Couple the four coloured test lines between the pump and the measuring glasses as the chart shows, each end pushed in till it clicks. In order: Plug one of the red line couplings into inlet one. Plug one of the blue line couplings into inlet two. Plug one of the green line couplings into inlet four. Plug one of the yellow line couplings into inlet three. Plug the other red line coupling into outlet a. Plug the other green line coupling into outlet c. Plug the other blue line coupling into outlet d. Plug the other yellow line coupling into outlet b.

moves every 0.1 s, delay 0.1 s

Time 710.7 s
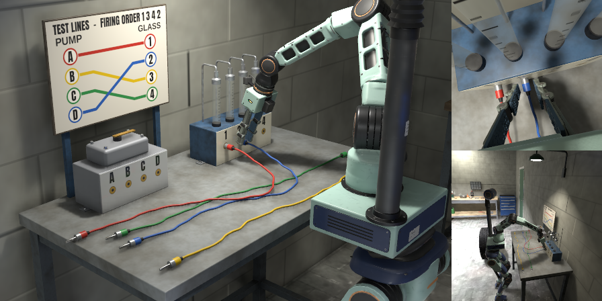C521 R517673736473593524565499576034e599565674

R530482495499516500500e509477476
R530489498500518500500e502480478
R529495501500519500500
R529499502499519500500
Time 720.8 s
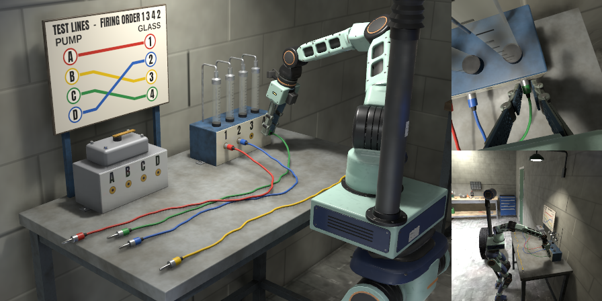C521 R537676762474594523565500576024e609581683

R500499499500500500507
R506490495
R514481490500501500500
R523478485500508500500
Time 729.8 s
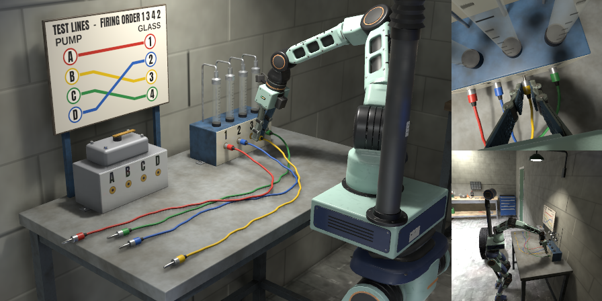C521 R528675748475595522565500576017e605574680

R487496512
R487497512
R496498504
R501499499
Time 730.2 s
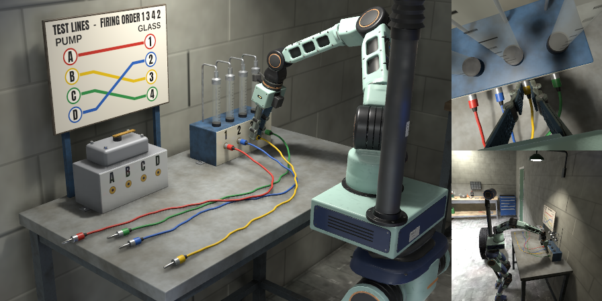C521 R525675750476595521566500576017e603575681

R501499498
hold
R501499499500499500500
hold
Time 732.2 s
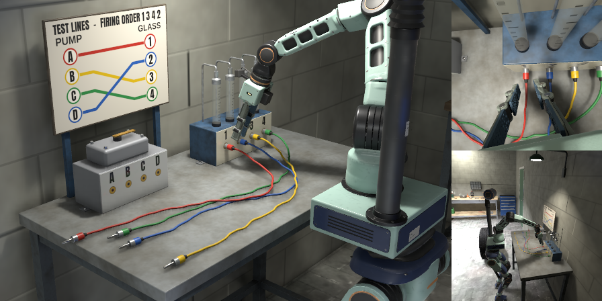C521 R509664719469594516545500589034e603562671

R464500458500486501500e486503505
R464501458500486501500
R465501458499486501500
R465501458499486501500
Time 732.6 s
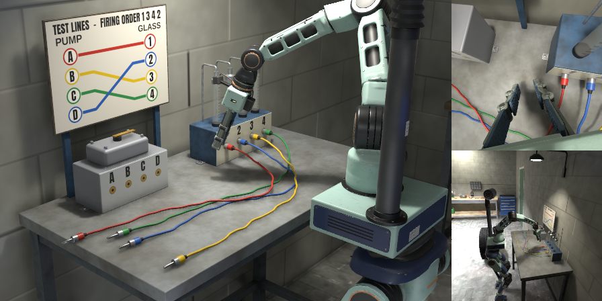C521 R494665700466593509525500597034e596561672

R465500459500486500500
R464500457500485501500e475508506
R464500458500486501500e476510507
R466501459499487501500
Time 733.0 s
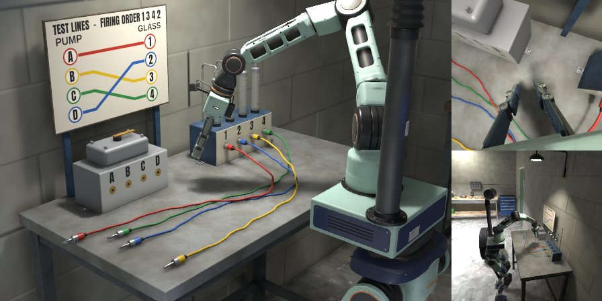C521 R478665681464593501504500600034e585563673

R465501458499486501500
R465500458500486501500
R465500458500486501500e467512500
R465500458500486501500e466515500
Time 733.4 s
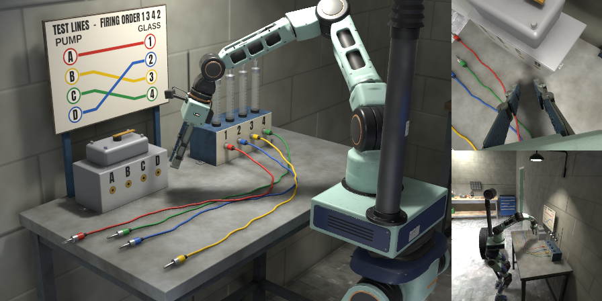C521 R465665666464593494486500599034e572567674

R465501458500486501500e465516499
R465500458500486501500
R465500458500486501500
R465500459499487501500
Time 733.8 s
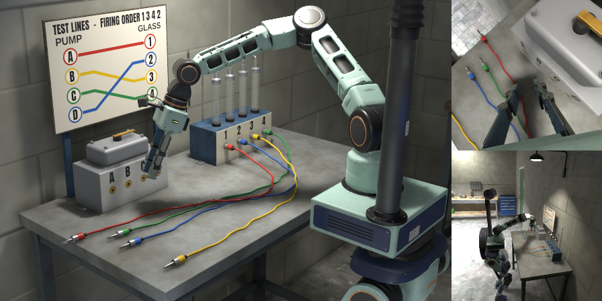C521 R447666645466593486462500593034e556574673

R465500458499487501500e462521489
R464501458500486502500e462522486
R464501457500486502500e461521481
R465502458500486501500e461521477
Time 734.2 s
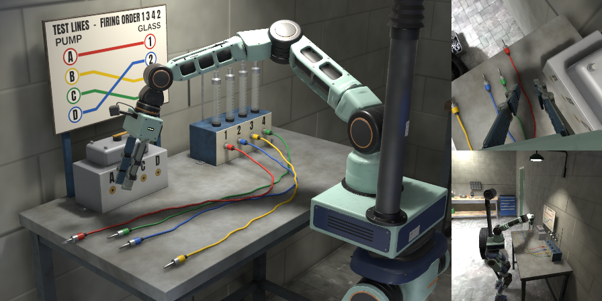C521 R432666626469592478444500583034e539582668

R465506458500487501500e461525474
R466511459500489502500
R469515462500491502500
R473517467500494501500
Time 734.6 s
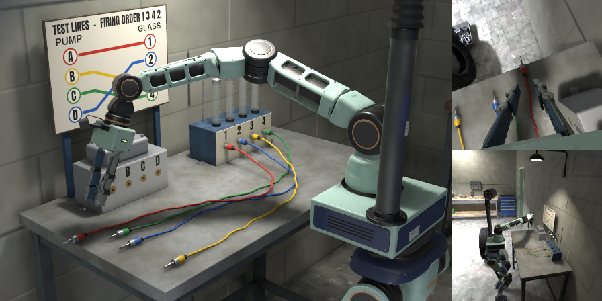C521 R417669608473592473429500571034e521593656

R481514478500498501500
R489509487
R496503495
hold
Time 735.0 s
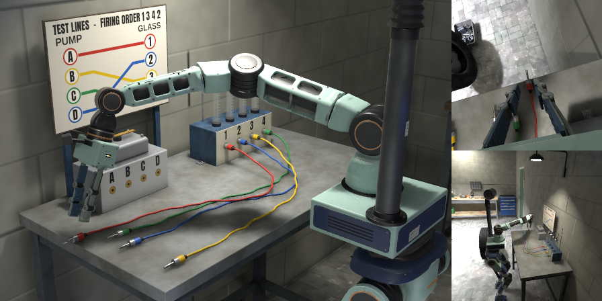C521 R410675599474592472427500568034e512600646

hold
hold
hold
R499500500
R499504500500501500500
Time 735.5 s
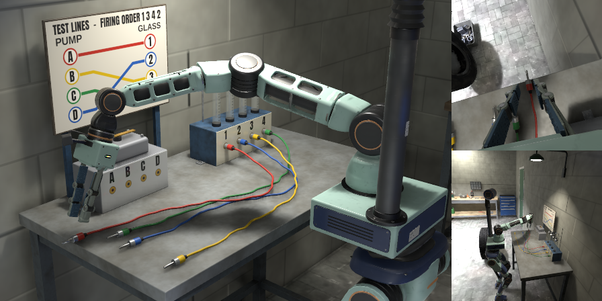C521 R410675599473592472427500568034e513600646

R498513500500503500500
R497522500500505500500
R497528499500505500500
R498527498500504500500e497513500
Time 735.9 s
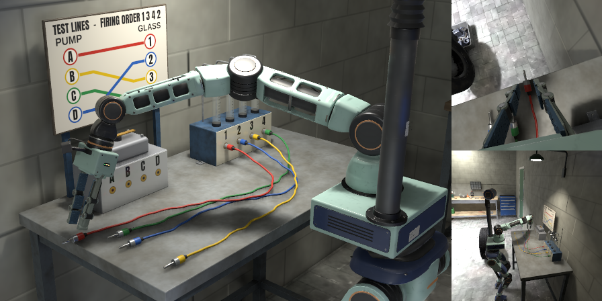C521 R409681599472592473430500572034e512601645

R498520498e497513500
R499511499
R500504500
hold
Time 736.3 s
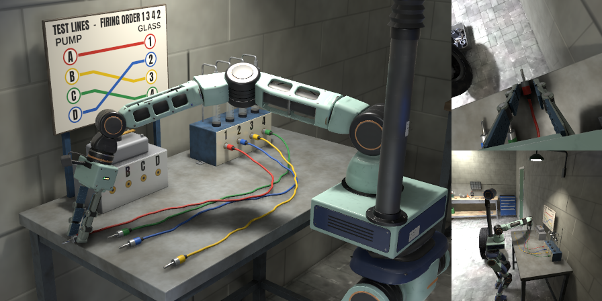C521 R409688599471592474432499573034e511606645

hold
R500502500500500500490
R500502500500500500490
R500502501501500500468
R500502501
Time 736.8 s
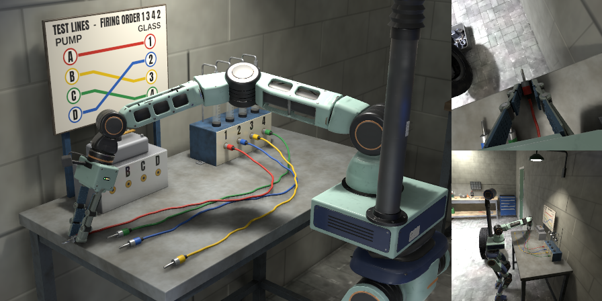C521 R409689599471592474432500573024e511606645

hold
hold
hold
hold
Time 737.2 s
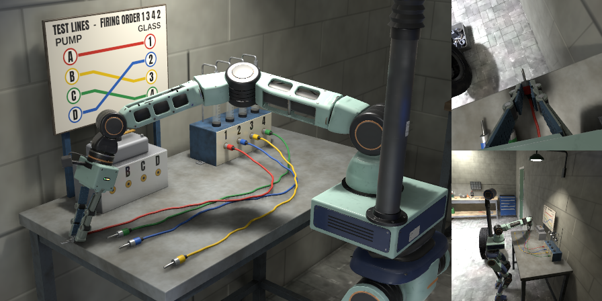C521 R409689599471592474432499573017e511606645

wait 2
R500489500500501499500
R501477499500504499500
R503471496500510500500
R507474494500515500500
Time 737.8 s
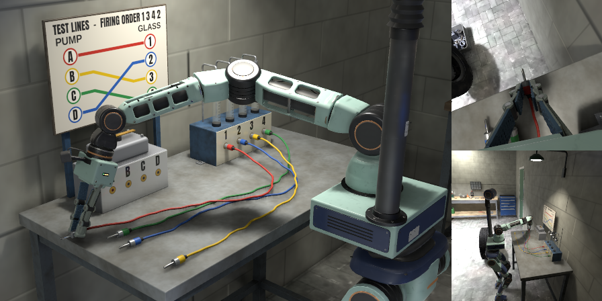C521 R409684599471592475434500575017e511603645

R509478493500518500500
R510479492500518499500
R511482492500518499500e507473491
R511484492500519499500e508474490
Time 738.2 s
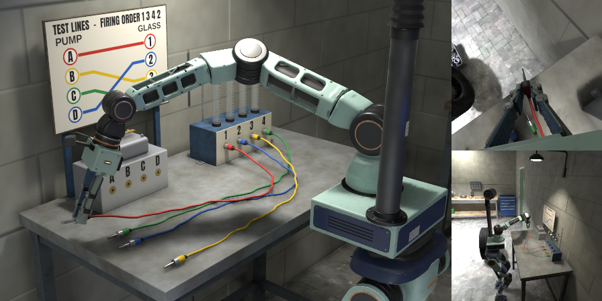C521 R412674596465592483455499589017e515589643

R512486496500519499500
R514488502500518499500
R516491509499518500500
R517494515500519500500
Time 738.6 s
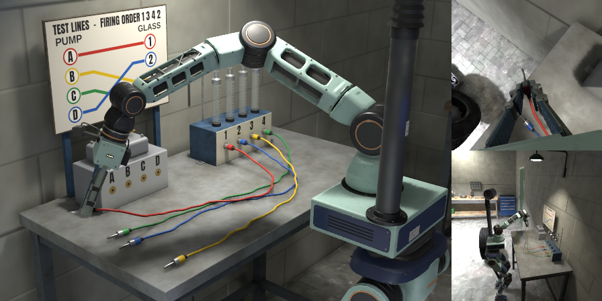C521 R418667594462592494482499598017e519577639

R519496520500519499500
R520498523500518499500
R521500525500518499500e515483500
R522500525500519499500e514485500
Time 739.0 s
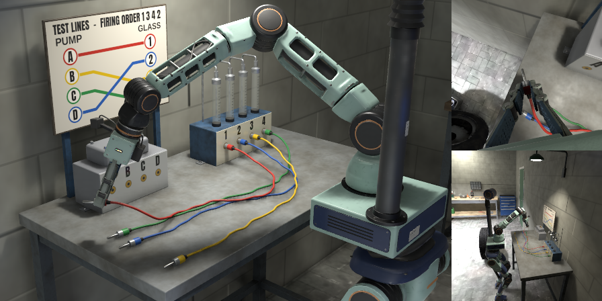C521 R424665601461592503506500600017e525567637

R520500526500519499500
R518500527500518499500
R515504529500518499500
R510508530500519499500
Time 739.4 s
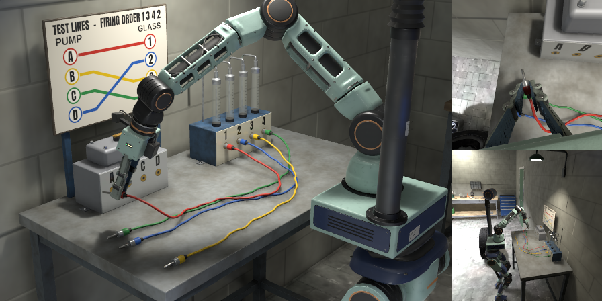C521 R433665612463592513534500594017e531561636

R504512528500519499500
R499515525501517499500
R495518521501512500500e488513502
R492517514500506500500
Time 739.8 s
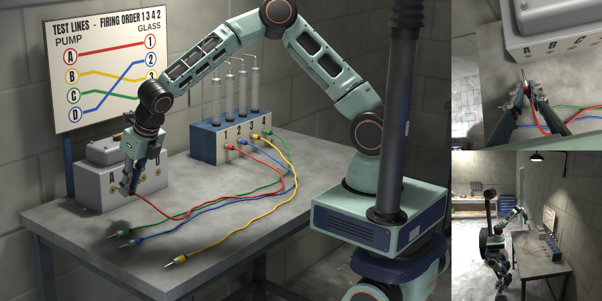C521 R437670626470593523561499579017e530562635

R494511508500503500500
R498504502
hold
hold
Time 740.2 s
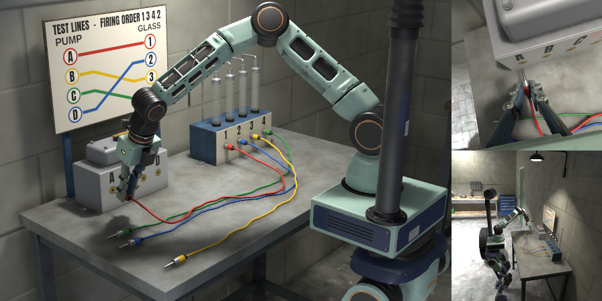C521 R434675630472593525566499575017e526566636

hold
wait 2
R500500500500500501500
R500500501
R500499504501500501500
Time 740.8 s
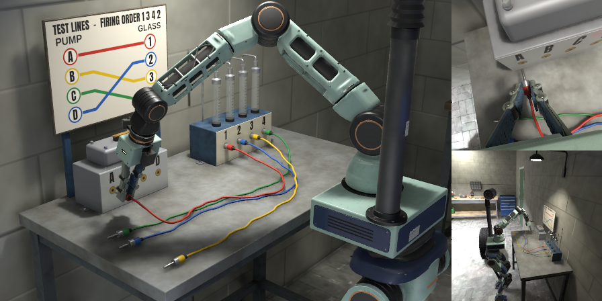C521 R434675630471592525566500575017e527566636

R498499507501501501500
R495500507
R493500507
R491500508
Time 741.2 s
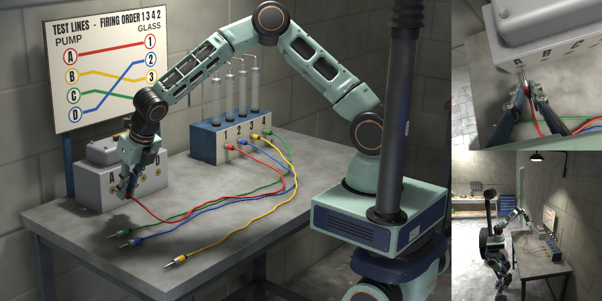C521 R433675632470592526566500575017e527566637

R490500509
R488498511501500501500
R488497511
R487497512
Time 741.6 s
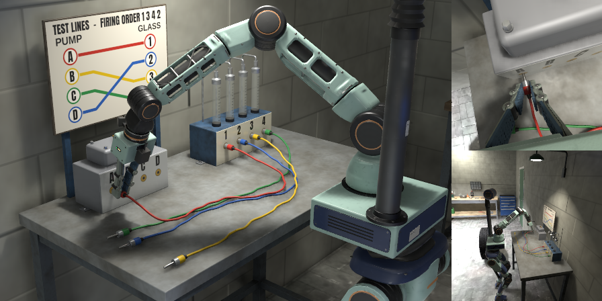C521 R430675636471592526566500575017e525569638

R487497512
R486497513
R491497508
R499499502
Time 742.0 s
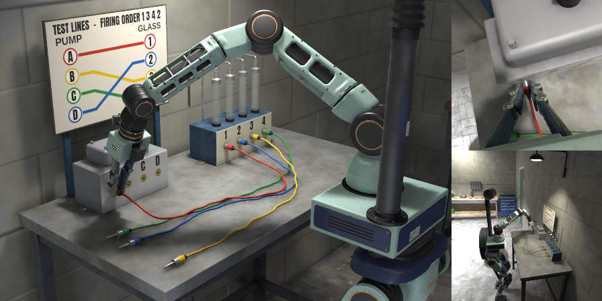C521 R427675638472593526566499575017e523571639

R501500500
R502500500
R501499500
R501499500
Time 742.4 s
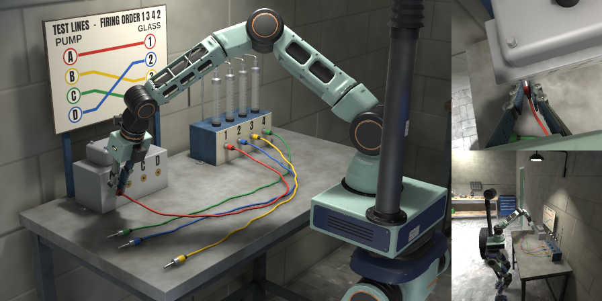C521 R427675638470592526566500575017e524570638

hold
R501499500500500500510
hold
hold
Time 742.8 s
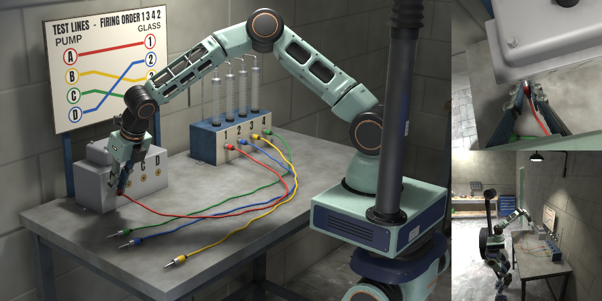C521 R427675638470592526566500575020e524570638

hold
R502496497500500500507
R507487492500499500500e508491500
R510482488500495500500
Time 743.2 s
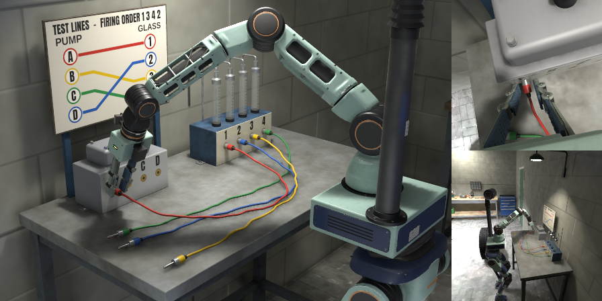C521 R428674637470592526566500575034e524569638

R509485488501488500500
R506489488500483500500
R505492489500482499500
R505493488500481499500
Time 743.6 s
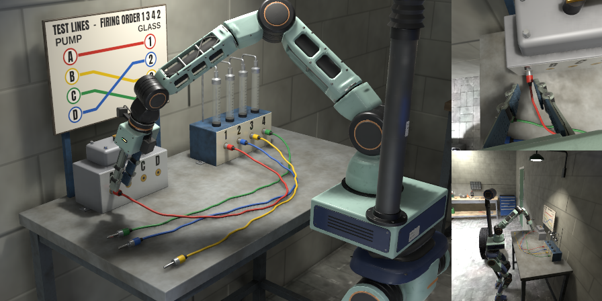C521 R431667632465592521550500586034e530564639

R504494487500481500500
R504495487500482500500
R504497486500482500500e507502514
R503499486500482499500
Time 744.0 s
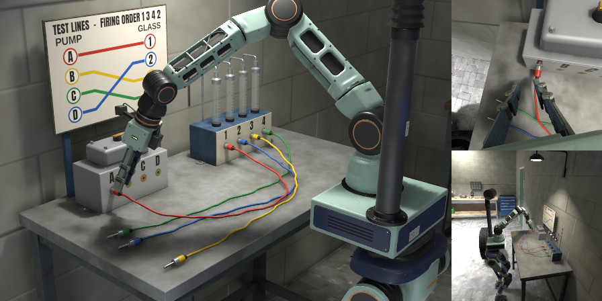C521 R433665626461592511525499597034e535562643

R503500486500482499500
R503501485500482500500
R503501486500482500500
R502502486500481500500
